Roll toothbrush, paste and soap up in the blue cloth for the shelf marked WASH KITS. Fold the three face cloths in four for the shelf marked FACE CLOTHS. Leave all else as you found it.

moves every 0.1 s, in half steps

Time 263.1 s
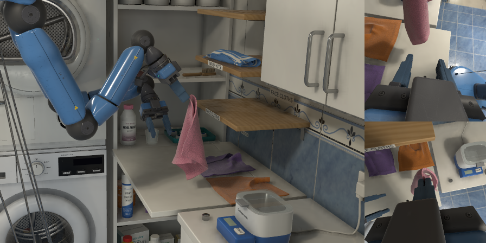C514 R510583647561579506527486405003e431598616 L490623682533564431407509464050e394600704

hold
hold
hold
hold
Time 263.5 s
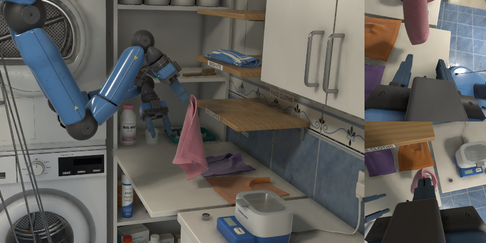C514 R510583647561579506527486405003e431598616 L490623682533564431407509464050e394600704

hold
hold
hold
R502500507 L496500501498496499500
R508500515502498501500 L492500504498492499497
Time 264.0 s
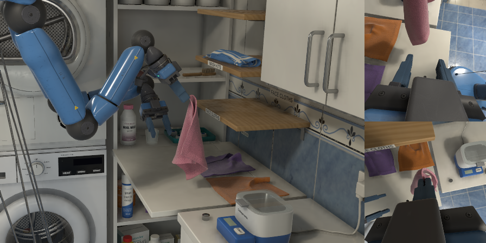C514 R510583647561579506527486405003e431598616 L490623682534564431408509463050e393600704

R514498528502494501500 L487500508496484499500
R520498538502490501500 L484500512494478498500
R522498545504488501500 L481500515494474498500
R519500546504488501500 L481500515494472498497
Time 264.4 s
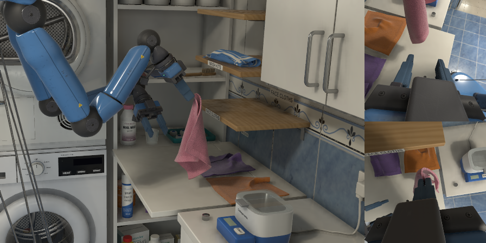C514 R514583655560579511534488407003e434596619 L486623685545561435415508449047e384603703

R517500547504488499500 L483500514494472498500
R514500548504488499500 L485500514494472498500
R508498547504488501500 L485500514494472498500
R501498544504488501500 L486500512492472498497
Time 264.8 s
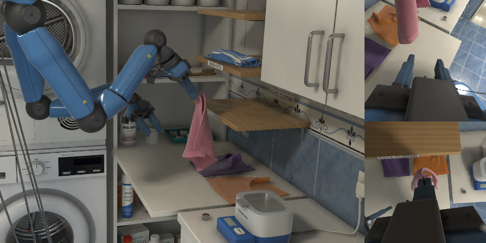C514 R518583665558579519542490410003e437593622 L483623688559558444428507431044e373606700

R497498543504488501500 L490500512493472496500
R492498544504488501500 L493500510495472496500
R491500543504488501500 L496498507494472498500
R491500543503490503500 L498498506494470498497
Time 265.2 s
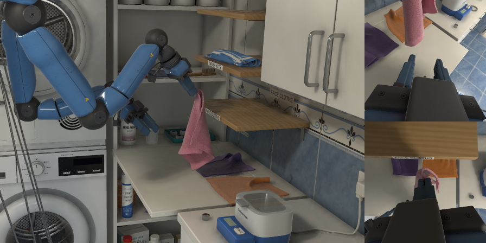C514 R517583675555579526550493414003e438592625 L481623690571554455445504417041e364607697

R488500544505490504500 L501498504495470494500
R488500544506488502500 L503498505496472492500
R488500544504488501500 L503498505497474491500
R487500546503488503500 L504496508497474489497
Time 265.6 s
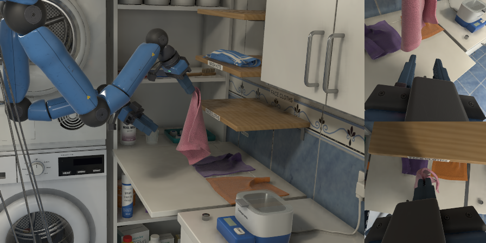C514 R514583685551579533557497418003e438590628 L482623691582549470464503407038e356607695

R485498548503488503500 L504496508497472489500
R485498548503490503500 L503496505497472491500
R485500548505490504500 L503494505497472491500
R482500549506488502500 L502494507497472489496
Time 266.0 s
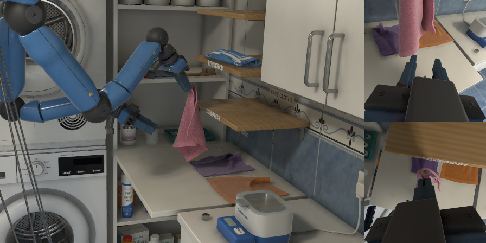C514 R512583694547580538563500422003e439588632 L482622693589543485482503402035e350606696

R480500550504488501500 L504492508497472489500
R481498548503490503500 L505494506497474491500
R481500546503490503500 L503494505497474491500
R484500545504490501500 L502494507499476491500
